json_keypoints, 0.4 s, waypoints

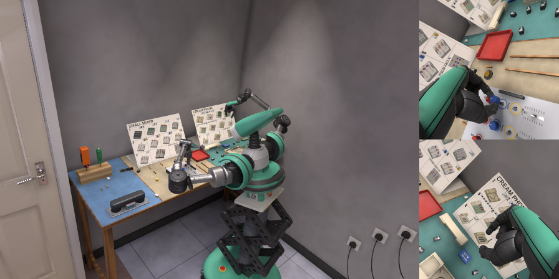R 472 -331 291, 2 1 -100, 98 18 2, 13, tips 15 28 124, 15 67 126, 7 44 74, -10 40 66, -21 39 59. L 467 108 80, 1 0 -100, -58 82 0, 4, tips 15 -34 124, 16 -60 125, 7 -45 63, -10 -43 56, -22 -42 51. Base. Camera -560 1319 1065, 52 -72 -45, -78 -62 8
{"right": {"points": [469.7, -332.6, 410.8, 456.1, -333.9, 290.5, 488.4, -328.2, 291.2], "thumb": [14.6, 27.7, 124.0], "index": [14.9, 67.2, 125.8], "middle": [6.5, 43.6, 74.2], "ring": [-9.6, 40.1, 65.7], "little": [-21.2, 39.1, 59.3]}, "left": {"points": [466.3, 108.5, 199.7, 460.2, 118.2, 79.7, 473.9, 98.8, 79.8], "thumb": [15.1, -33.8, 124.2], "index": [16.0, -59.8, 125.3], "middle": [6.8, -45.2, 63.2], "ring": [-10.3, -42.7, 56.0], "little": [-21.8, -41.9, 51.1]}, "base": [0.0, 0.0, 0.000]}

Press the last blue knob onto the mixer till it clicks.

{"right": {"points": [469.3, -332.4, 411.1, 456.0, -333.6, 290.8, 487.7, -328.0, 291.5], "thumb": [14.9, 28.2, 124.1], "index": [14.7, 66.9, 125.7], "middle": [6.4, 43.1, 74.4], "ring": [-9.6, 40.1, 65.8], "little": [-20.9, 39.1, 59.3]}, "left": {"points": [465.8, 111.2, 186.5, 460.5, 119.3, 66.4, 472.5, 103.0, 66.5], "thumb": [16.1, -43.1, 121.5], "index": [17.6, -51.2, 122.5], "middle": [6.7, -45.2, 63.1], "ring": [-10.5, -42.6, 56.1], "little": [-21.1, -41.0, 51.8]}, "base": [0.0, -0.5, 0.000]}
